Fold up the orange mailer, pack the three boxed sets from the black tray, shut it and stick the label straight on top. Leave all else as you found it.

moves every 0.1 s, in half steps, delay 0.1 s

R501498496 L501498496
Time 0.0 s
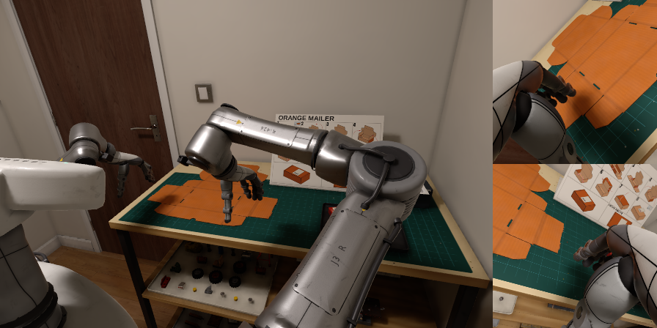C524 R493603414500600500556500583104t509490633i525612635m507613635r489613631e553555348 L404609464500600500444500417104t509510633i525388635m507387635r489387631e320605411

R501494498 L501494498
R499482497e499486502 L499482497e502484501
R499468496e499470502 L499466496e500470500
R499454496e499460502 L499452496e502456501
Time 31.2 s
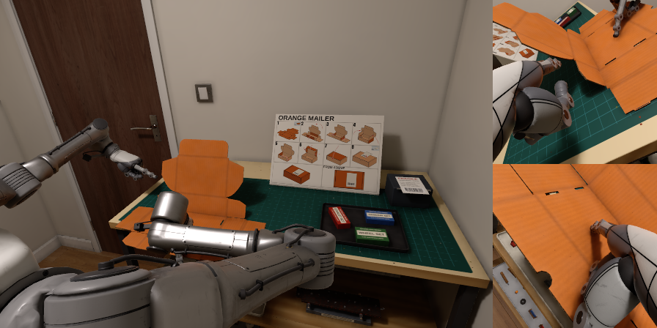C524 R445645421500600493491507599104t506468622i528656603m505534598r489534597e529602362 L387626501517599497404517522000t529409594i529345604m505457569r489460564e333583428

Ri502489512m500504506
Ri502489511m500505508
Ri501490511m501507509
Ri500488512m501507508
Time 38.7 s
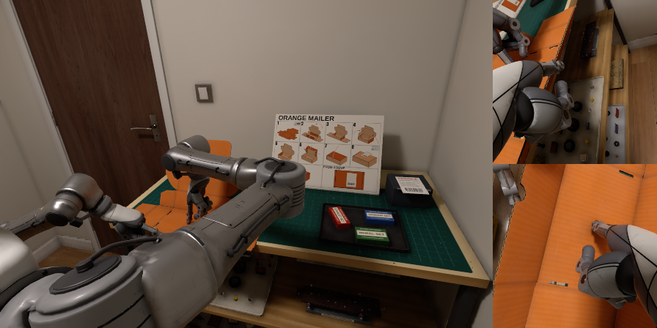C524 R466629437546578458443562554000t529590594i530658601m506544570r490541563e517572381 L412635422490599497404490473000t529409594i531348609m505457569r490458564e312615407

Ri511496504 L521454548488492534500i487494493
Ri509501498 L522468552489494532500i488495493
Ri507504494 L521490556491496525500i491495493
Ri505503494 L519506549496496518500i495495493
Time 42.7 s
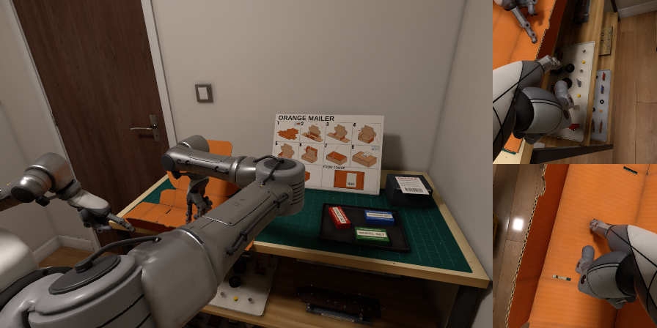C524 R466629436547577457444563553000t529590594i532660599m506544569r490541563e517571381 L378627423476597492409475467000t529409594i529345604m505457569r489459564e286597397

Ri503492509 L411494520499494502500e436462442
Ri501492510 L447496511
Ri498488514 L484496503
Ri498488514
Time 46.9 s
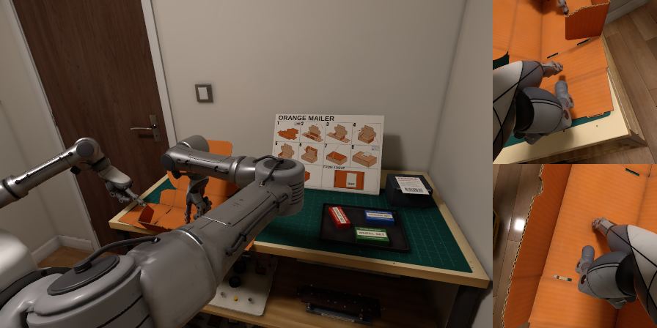C524 R466629436547577457443563552000t529590594i529660597m506544569r490541563e517571381 L376634480483599500402483504000t529409594i529347607m505457569r489459564e310595416

L514524598502506494500i500497496
L532520590503506497500
L536518578503506499500
L537516564503506499500
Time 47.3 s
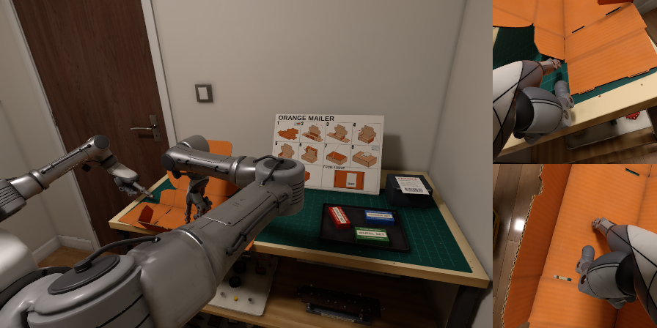C524 R466629436547578458443563552000t529590594i530660597m506544569r490541563e518571381 L379640500490599499401490507000t529409594i529344604m505457569r489459564e331590426

Ri501488514 L547514518i500498497
L554512472
Ri500488514 L531504447
L506492441501496503500
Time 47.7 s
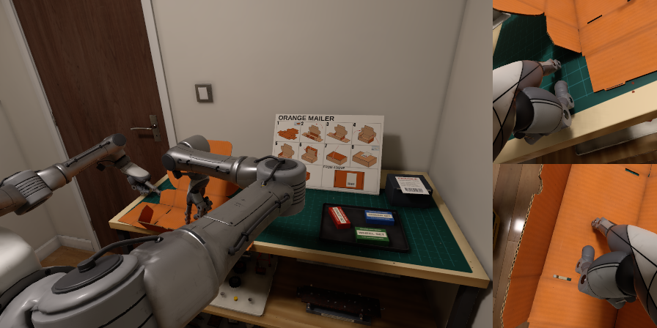C524 R466629436547578458442563552000t529590594i530660597m506544569r490541563e517571381 L388643502490599500401490510000t529409594i529345605m505457569r489459564e335593426

L491478435501488504500
L491468429500480506500i501495494
L502460420499474508500i502495494
Ri502488514 L516458417498470512500i503495494
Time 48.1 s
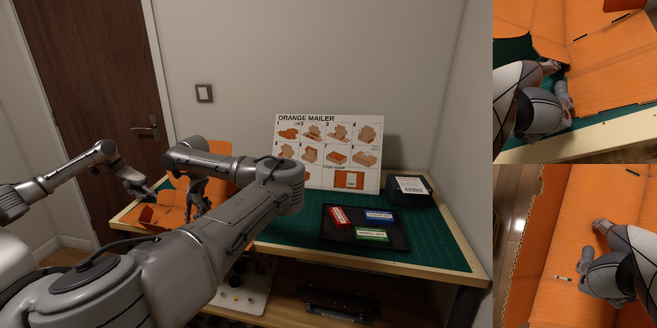C524 R466629436547577457443563552000t529590594i529660598m506544569r490541563e517571381 L386638488485599501401486499000t529409594i528344604m505457569r489459564e318598419

L533458423497468516500i504496493
Ri503487514 L548462434495470520500i504496493
L566466451492478523500i504496493
Ri504487514 L577474468491486525500i502496493
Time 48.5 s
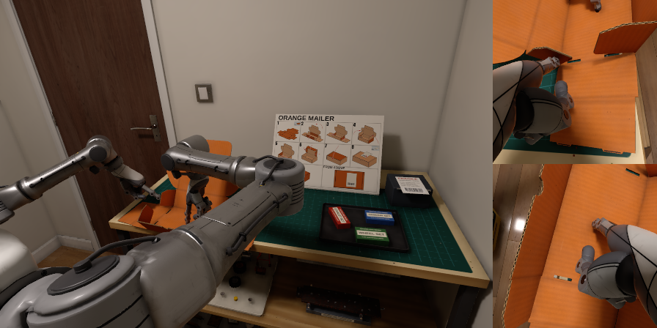C524 R466629436547577457443563552000t529590594i529660597m506544569r490541563e517571381 L393630472474596495406473477000t529409594i531341600m505457569r489459564e319596420

L582496490494494517500i500496493
Ri504488513 L575516509497498508500i498495493
Ri503489513 L547516510i496495493
Ri502489513 L512504502i495496494
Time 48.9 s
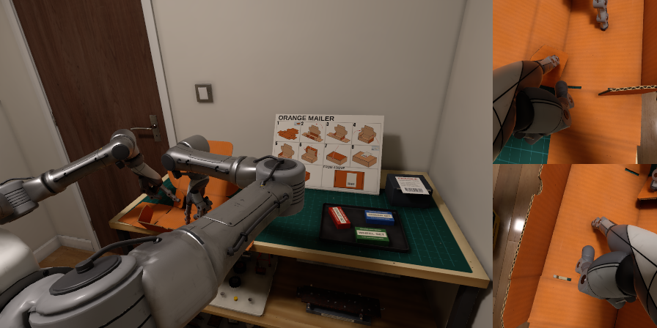C524 R467629436547578458443563552000t529590594i530660597m506544569r490541563e517571381 L408630471464593489411462474000t529409594i531338595m505457569r489459564e334595425

Ri501490512 L467486491i495502503
Ri500490513 L434474483502502494500i497505508
Ri500489513 L415480489504502489500i500511515
R503516491i500488514 L408492497503504486500i503509512
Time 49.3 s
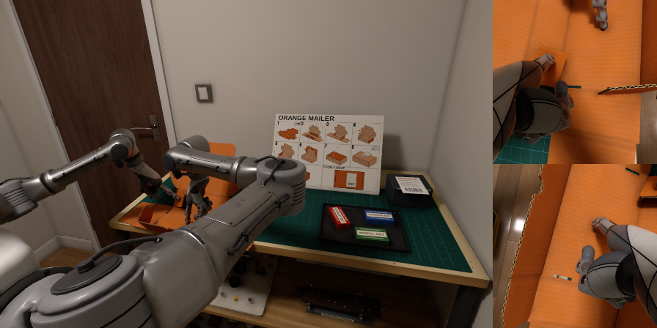C524 R467629436547577457443563552000t529590594i530661597m506544569r490541563e517571381 L400627469466594491410465474000t529409594i525340598m505457569r489459564e322595422

Ri500488514 L407500493502506488500i503504505
Ri501488514 L411502482501506490500
Ri501488514 L414502474501506492500
Ri502488514 L421502472499506496500
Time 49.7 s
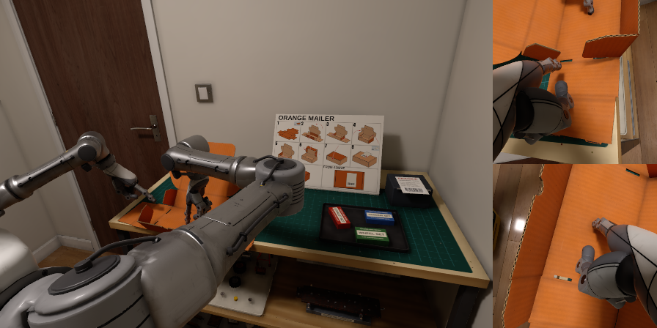C524 R466629436547577458443563552000t529590594i529660597m506544569r490541563e517571381 L381627467475597495406474477000t529409594i529346605m505457569r489459564e303596412

Ri503487514 L449502482499504497500i500500499
hold
Ri504487514
Ri505488514 L504498499
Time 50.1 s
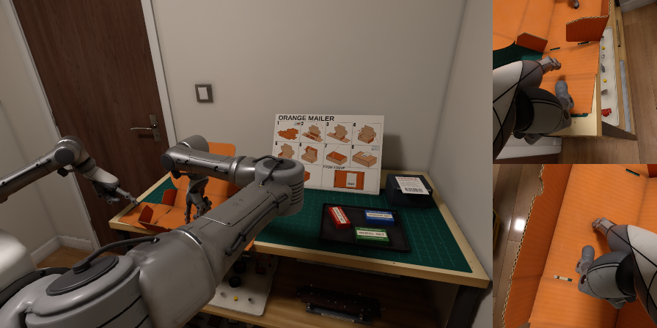C524 R466629436547577457443563552000t529590594i529660598m506544569r490541563e517571381 L372628464477597495405476480000t529409594i529346605m505457569r489459564e297595408

R506514489i504489513 L499496504499500504500
R506504489 L481494529497498516500
R504490489i503488514 L469492559495498528500
R503482484489498488500i501487514 L493494580495498528500
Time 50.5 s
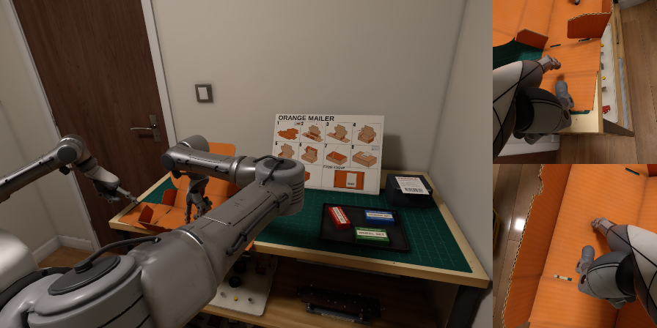C524 R467629436548576457443564551000t529590594i532657601m506544569r490541563e517570381 L369627469470595493407469479000t529409594i529345604m505457569r489459564e302592413

R504478476493502491500i497488512 L529498588496498524500
R503482461496506494500i494495505 L549506585497500522500
R501490448497508497500i496505495 L548512574500502519500
R500498441498510499500i499509491 L531528545502502511500
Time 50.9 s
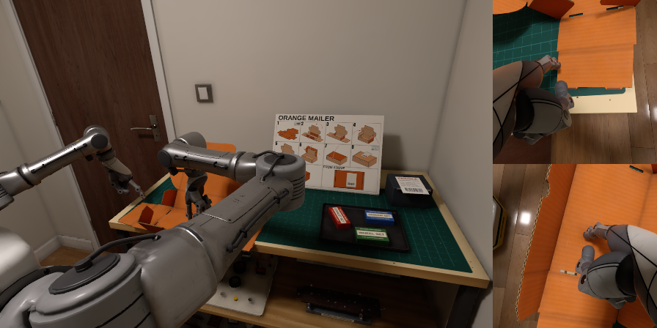C524 R467625430550573453447568551000t529590594i529645615m506544569r490541563e520568380 L374628487454588488414453481000t529409594i529345604m505457569r489459564e324586425

R499498442498510499500i501509491 L514538515
R499498461498508499500 L500530500
L499512497502500501500
hold
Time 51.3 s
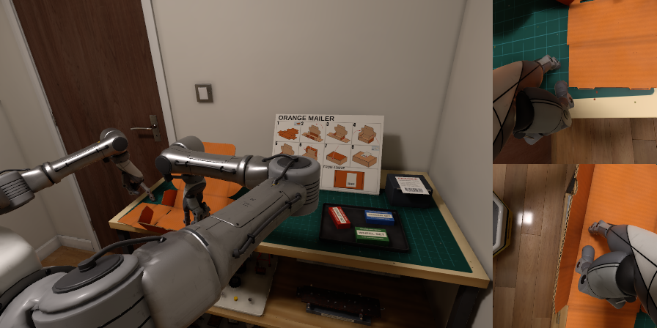C524 R467625420547573450451569553000t529590594i529655605m506544569r490541563e524569377 L376634491451587489416450481000t529409594i529345604m505457569r489459564e328588425

Li500503504
Li500505507
hold
Li499504505
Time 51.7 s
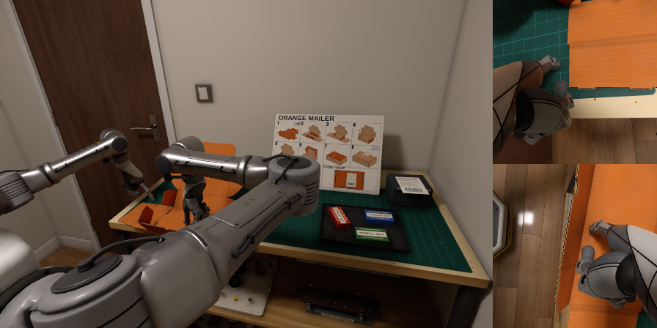C524 R467625420547572449451569553000t529590594i529655605m506544569r490541563e524569377 L377634491452587489415451480000t529409594i529346606m505457569r489459564e328588425

R503500499 Li499502503
Li499498498
Li499495494
hold
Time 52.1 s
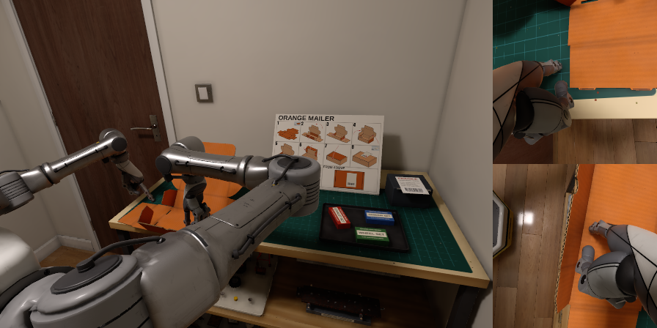C524 R467625420547572449451569553000t529590594i529655605m506544569r490541563e524569377 L377634491452587489415451480000t529409594i529346607m505457569r489459564e328588425

Li499495493
R499498496 L499500491i500495493
R495498490504500501500 L495500479i501496493
R495498485503498503500 L490500469499498502500i503496493
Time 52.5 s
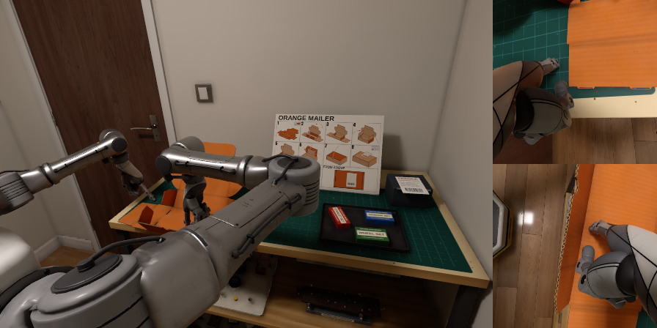C524 R467625420547572449451569553000t529590594i529655605m506544569r490541563e524569376 L376634491452587489415450481000t529409594i528340599m505457569r489459564e326589425

R498498482503496503500 L487498466499496502500i504497494
R500498483501494503500 L488498466499494502500i504496493
R503500486500494500500 L488498466500492500500
R505500487500492500500 L488498466500492500500i501498497
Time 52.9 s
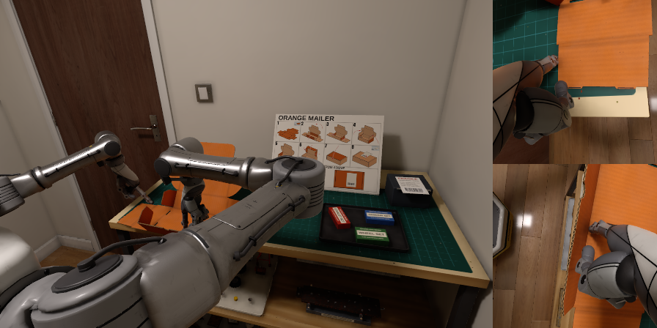C524 R466625417547574453448567553000t529590594i529655605m506544569r490541563e526569375 L374634484452587487416450478000t529409594i531338595m505457569r489459564e319591422

R505500487500492500500 L487500466499492502500i498503505
R504500489500494500500 L490498473i497506510
Ri501499501 L495498485498498499500i495510514
Li494511515
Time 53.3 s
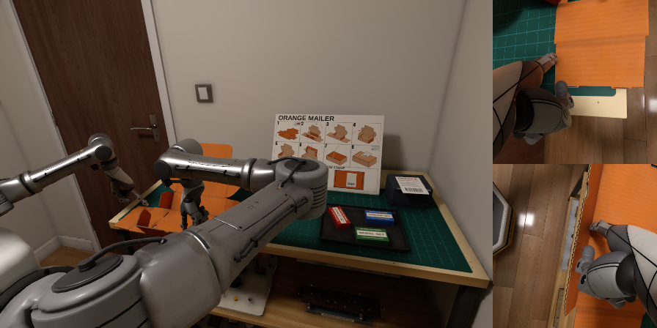C524 R467625416550574455446567551000t529590594i529655604m506544569r490541563e527569374 L372634478452587486417450474000t529409594i530339596m505457569r489459564e314592419

Li495512514
R499498497 Li497511511
Li501504505
R496496511 L499494502i504501501
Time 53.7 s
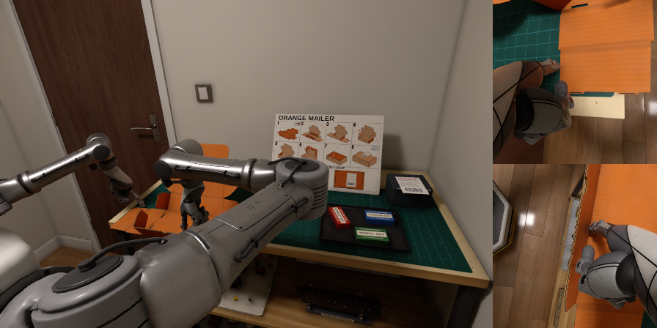C524 R467625416550574455446567550000t529590594i529654605m506544569r490541563e527569374 L372634478454587485417451474000t529409594i525348608m505457569r489459564e314592419

R489492537 L501482509i508498497
R486492552i499501499 L502466505i509496494
R487496550 L497454490502500501500i503495494
R491498545 L487458470504500495500i498494494e471482492
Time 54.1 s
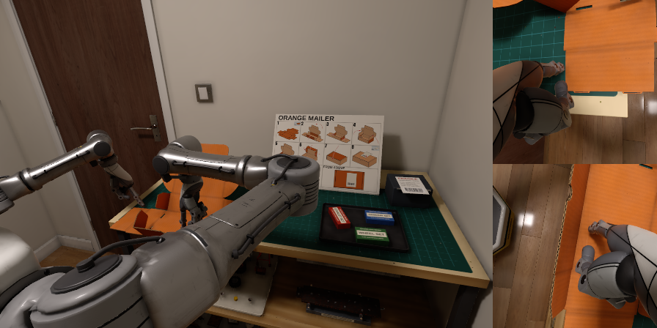C524 R465624424549574454446567550000t529590594i529655605m506544569r490541563e521569379 L372629479453587485417450474000t529409594i534348608m505457569r489459564e314589420

R491498544 L479478450503500491500i496495494
R492502542502498501500 L472494440502500488500i497497497
R494508536 L471502437502502488500i498501501
R498512525 L470502439502502488500i499502502
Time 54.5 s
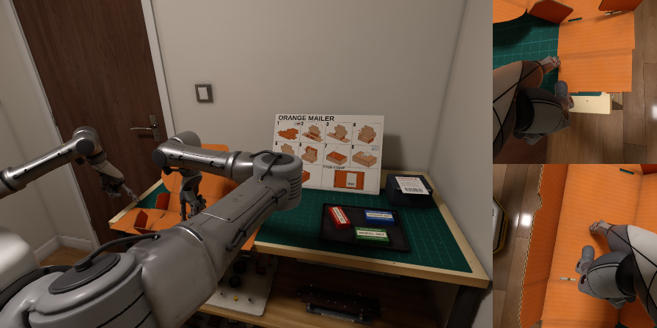C524 R463625434549574454445567550000t529590594i529655604m506544569r490541563e514569383 L367625469459590488414457473000t529409594i530342602m505457569r489459564e301589413

R499516508 L473502438502500488500i500499499
R503520499 L474502436502500488500i500496495
R501524496 L474502436502500488500
R501526496 L479502450501500490500i500499498
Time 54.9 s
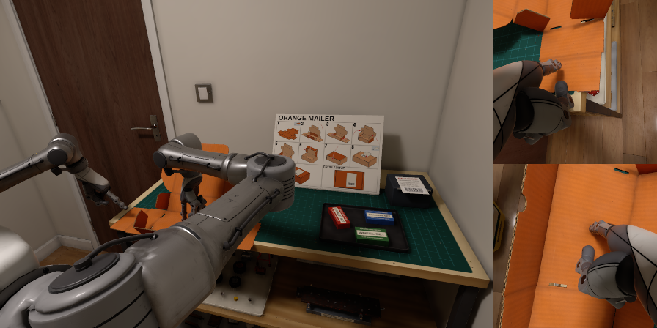C524 R462628436549575456444566551000t529590594i529655605m506544569r490541563e513571384 L361626456467594491410465473000t529409594i529343603m505457569r489459564e287590402

Ri501500499
R503522499i503501498 L498504499i500499499
Ri504503497 Li501497496
Ri503503497
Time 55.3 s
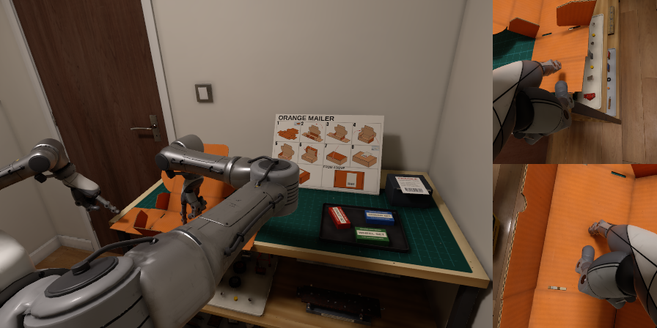C524 R462629437546578458442562553000t529590594i529652606m506544569r490541563e515572382 L360627452470595492409469473000t529409594i529344604m505457569r489459564e285590399

Ri501503497 Li500499499
Ri500506492 Li500499499
R499518496i499508490 L497498501
Ri498508490
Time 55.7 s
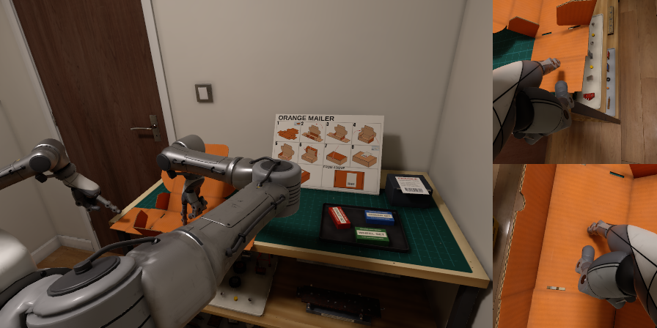C524 R462629436546579459442562553000t529590594i530653607m506544569r490541563e515572382 L359627452470595491409469473000t529409594i529343602m505457569r489459564e285590399

Ri497508490 Li500501501
L500500500i500501501
Ri497500500 Li500501501
Ri497497504 L497504497501500498500i500501502
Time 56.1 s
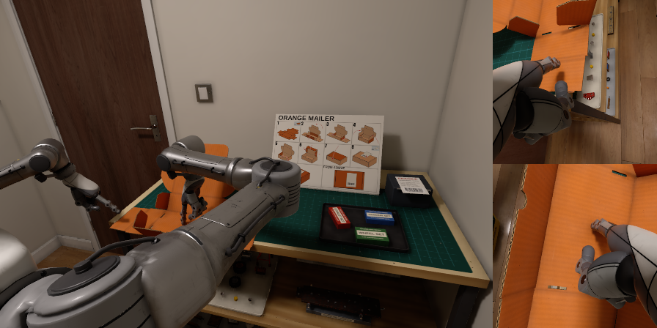C524 R462629436546578458442562552000t529590594i529659600m506544569r490541563e515572382 L359627452470595491409469472000t529409594i529344603m505457569r489459564e284590399

Ri498493508 L484524484505496487500
Ri498490512 L471544467509490474500
Ri498489512 L466554458514488467500i500498498
Ri499488512 L466554458514488467500
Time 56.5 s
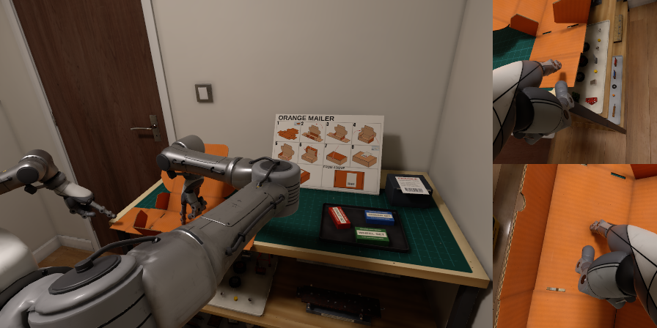C524 R462629437546579459441562552000t529590594i528656604m506544569r490541563e515572383 L355635447486599496407485466000t529409594i529345605m505457569r489459564e274594384

Ri500490510 L471556460513488469500
Ri502492508 L475558462513486469500i500501501
Ri502491508 L478560465513486469500i500502502
Ri502492508 L482562473512488470500
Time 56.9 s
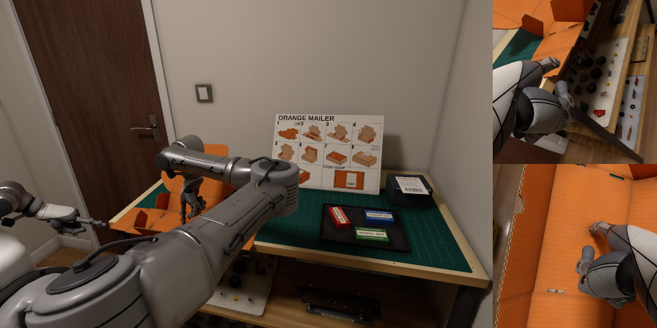C524 R462629437545579459442561553000t529590594i529655604m506544569r490541563e515572382 L350647439509599505410511457000t529409594i529344604m505457569r489459564e265602361

L503564499509492480500
Ri501491510 L526558528
Ri501489511 L544536543e541554540
Ri501488512 L548508540
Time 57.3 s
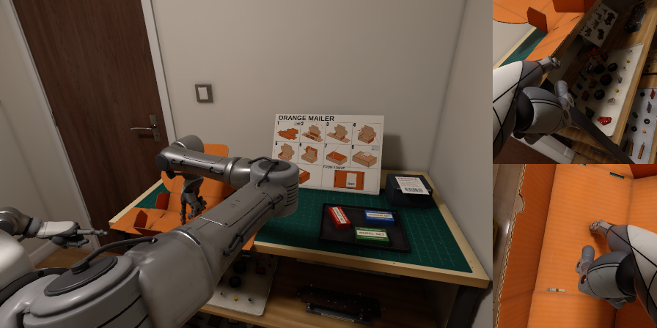C524 R462629437545579458442562553000t529590594i530655604m506544569r490541563e515572383 L354658443518598509413520454000t529409594i529345604m505457569r489459564e271614358

Ri500488512 L533476522500502500500
Ri498488511 L512452508501504503500
L502436507498512506500
Ri497489511 L504426512497518508500i499500500
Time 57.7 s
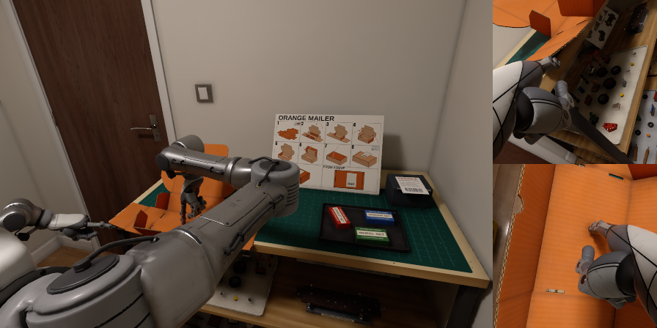C524 R461629437545579459442561553000t529590594i529655605m506544569r490541563e515572383 L357650447516598508411518458000t529409594i529345605m505457569r489459564e272610366

Ri498489511 L518412515496524511500
Ri498490510 L531402513495530513500i498499499
Ri499491510 L547402512495532515500i499498498
L559410508495532515500i500498497
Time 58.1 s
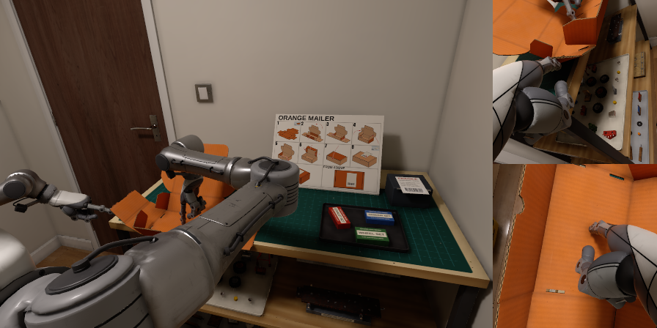C524 R461629437545579459441561553000t529590594i529655605m506544569r490541563e515572382 L363632449508600503403508476000t529409594i527346605m505457569r489459564e274598383

L572422506495532515500i502497496
Ri500495506 L586436502497534514500i504497496
Ri501499500 L595454501499534515500i505497496
Ri501504494 L594468499499530515500i505499498
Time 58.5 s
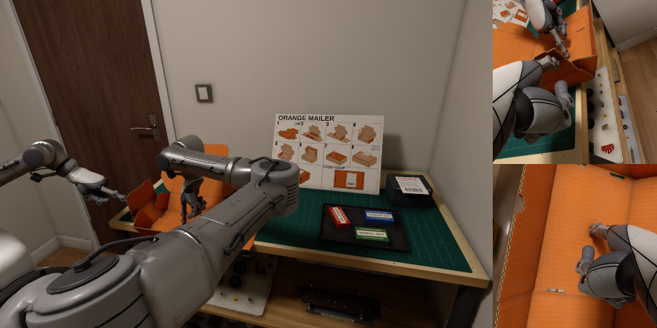C524 R462629437546579458442562553000t529590594i529655604m506544569r490541563e515572382 L379618450497600501400497501000t529409594i530344603m505457569r489459564e290592403

Ri501505493 L560482498499518508500i504500500
L522492499i501502502
Ri499505493 L501498498i497503504
Ri499505493 Li493504505
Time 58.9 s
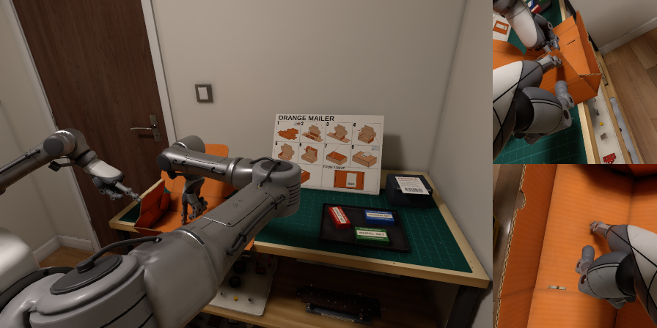C524 R463630436546578458442563552000t529590594i530659600m506544569r490541563e515572382 L387616450493600500401493509000t529409594i532345604m505457569r489459564e297591410

Ri499504493 Li491503504
Ri499504493 Li492501501
L501502503i496497497
Ri500504493 L501504503i502494493
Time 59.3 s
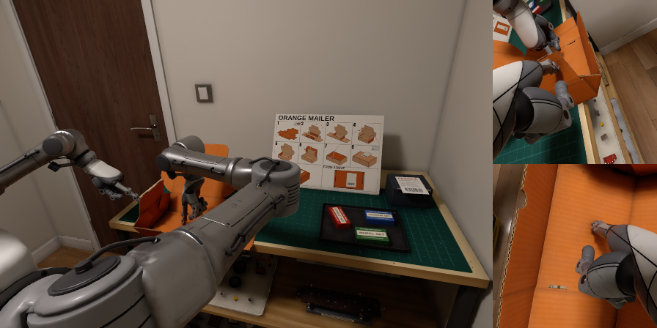C524 R463630436546578458442563552000t529590594i529659599m506544569r490541563e515572382 L387616450493600501401493508000t529409594i522348608m505457569r489459564e297591409

Li509492490
Li514496494
Ri501504493 Li514496494
Li512497493
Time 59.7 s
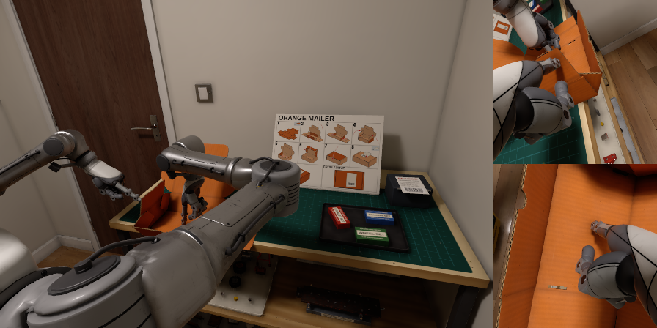C524 R463630436547578458442563552000t529590594i529659600m506544569r490541563e515572383 L387616451493600501401493508000t529409594i534343602m505457569r489459564e297592409

Ri501504493 Li505496493
Li495497495
Ri501504493 Li486502504
Li486508510
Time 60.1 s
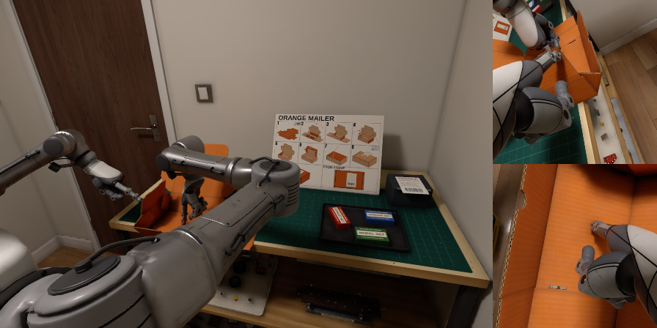C524 R463630436546578458442563552000t529590594i529659600m506544569r490541563e515572383 L387616450493600501401493508000t529409594i533340597m505457569r489459564e297592409

Li486510512
Li489510511
Li495506507
Li504502503
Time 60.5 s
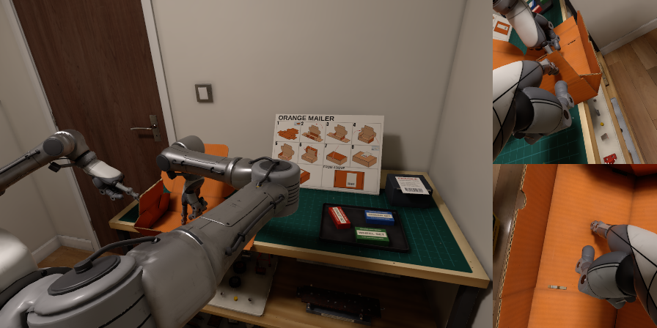C524 R463630436546578458442563552000t529590594i530659600m506544569r490541563e515572383 L387616451493600501401493508000t529409594i518352611m505457569r489459564e297592409

Li514494495
Li514488487
Ri500504493 Li514490488
Li512497494
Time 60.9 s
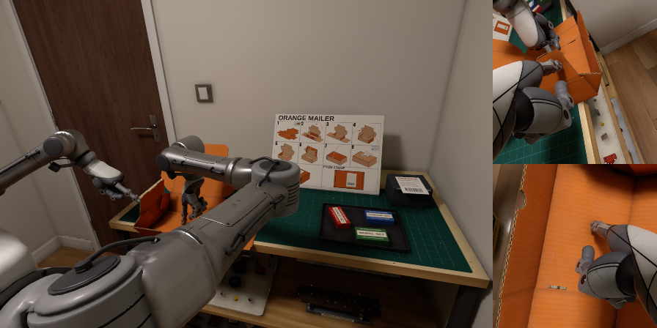C524 R463630436546578458442563552000t529590594i530659600m506544569r490541563e515572383 L387617451493600501401493508000t529409594i533343603m505457569r489459564e297592409

Li507496493
Li498496493
Ri499504493 L487502500501496498500i487497496
L454510499500486494500i486501502
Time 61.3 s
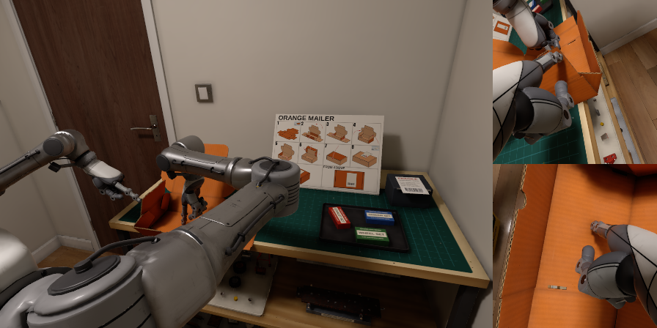C524 R463630436546578458442563552000t529590594i529659600m506544569r490541563e515572383 L386617451494600501400494507000t529409594i534340597m505457569r489459564e296592409

L424522499500476489500i486508510e431514436
L414534498501472485500i488508510e426518421
L420546498501472485500i494507509e432522417
Ri501504493 L429556497500472487500i504502503
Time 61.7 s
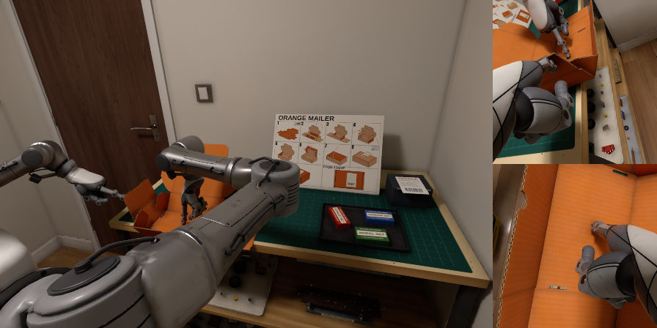C524 R462629436547578458442563552000t529590594i528659600m506544569r490541563e515572383 L370623450504600501401504488000t529409594i518348607m505457569r489459564e281595393

R501508496i502504493 L438540495500474494500i509498499
R503496497i502504493e483484511 L444484495499484510500i509497497
R504484495i503504493 L455432495495494526500i505497497
R506472496i503504493 L477408494492498535500i502498497
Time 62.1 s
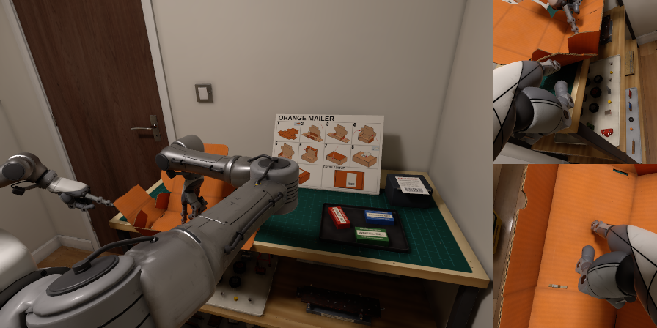C524 R463628436548576456444565551000t529590594i530660598m506544569r490541563e514570383 L357622450499600500403499476000t529409594i528346607m505457569r489459564e273589385

R506466494i501502496 L503408492491500537500i501496495
R506464494i499499501 L530414492491504537500
R506466496i498498503 L549422494491508537500
R505466498498498499500i499499502 L558426497491508537500i500499499
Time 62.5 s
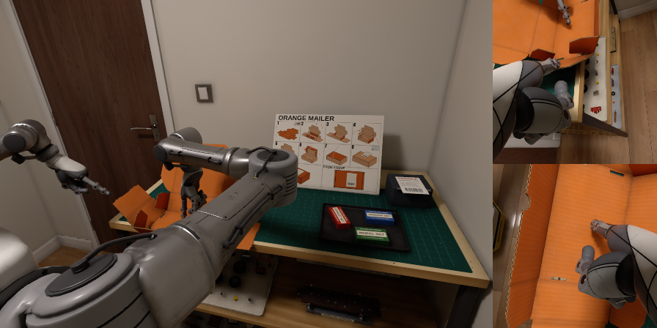C524 R464621436550575455445567550000t529590594i530658601m506544569r490541563e514566383 L361605448472596494406472479000t529409594i529343602m505457569r489459564e283576401

R510458491 L563440496493506533500e591450587
R518436472500500500500i500500499 L565472497496504524500e577460565
R530424451503502503500i499499502 L567498496499504516500e564472548
R543440432508506507500i499497503 L569510497498504512500e567478545
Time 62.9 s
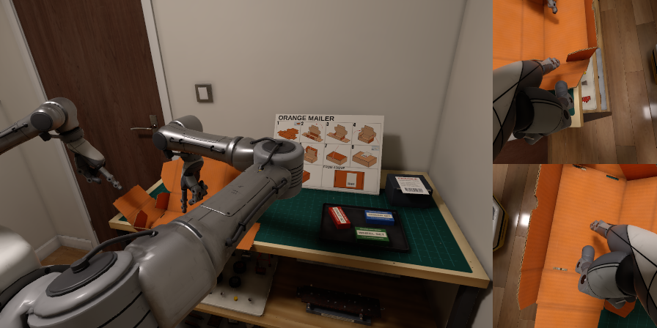C524 R467609431549575456444566550000t529590594i529657602m506544569r490541563e520559380 L373598449454588492413453484000t529409594i529343602m505457569r489459564e299568416

R554472419511508510500 L570514499498502512500
R560506413514510513500i500498502 L570516499498502512500e569482539
R560522413517514519500 L570512501498504512500e570474535
R559532408517514519500 L568512498500502513500e575476533
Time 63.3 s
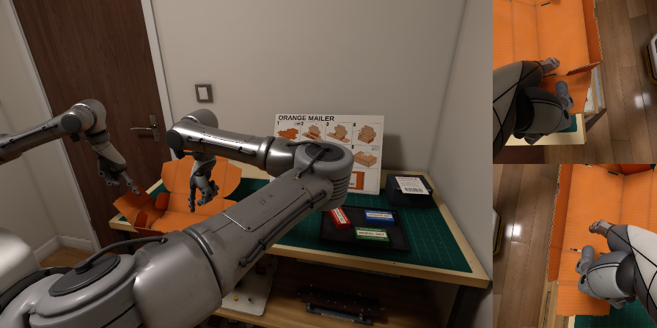C524 R478608414539584462442554561000t529590594i529655604m506544569r490541563e540560361 L388601449445583490418444487000t529409594i529343602m505457569r489459564e314563424

R559536408519514519500 L568512498500502513500e577482529
R559538408519514519500 L568514498500502511500e582478526
R559538410519514519500 L568514500499504510500e581480522
R556536412519514519500 L568512500499504510500e586488520
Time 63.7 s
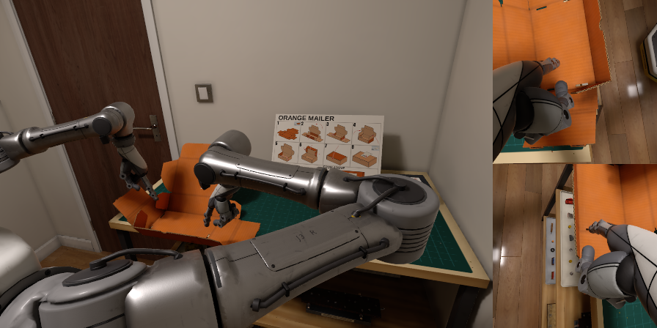C524 R490616396523593473443536574000t529590594i529655604m506544569r490541563e556563330 L402603449437577490424436489000t529409594i529343602m505457569r489459564e331558429

R546532423516512516500 L557512501499502510500
R524516455509506510500 L530506500
L504502499
hold
